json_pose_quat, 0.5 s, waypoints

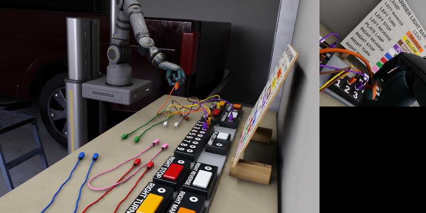R 452 -224 173, 31 -7 -95, 93 -18 32, 4, tips 16 27 91, 15 49 92, 6 38 53. Base. Camera 775 -1322 432, -32 90 -29, 93 36 6
{"arm": {"position": [0.452, -0.224, 0.173], "rotation": [0.127, 0.764, 0.626, 0.097], "gripper": 0.004, "thumb": [0.016, 0.027, 0.091], "index": [0.015, 0.049, 0.092], "middle": [0.006, 0.038, 0.053]}, "base": [0.000, 0.000, 0.000]}

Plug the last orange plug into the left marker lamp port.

{"arm": {"position": [0.608, -0.056, 0.142], "rotation": [-0.128, 0.744, 0.595, 0.275], "gripper": 0.000, "thumb": [0.018, 0.046, 0.080], "index": [0.019, 0.032, 0.080]}}
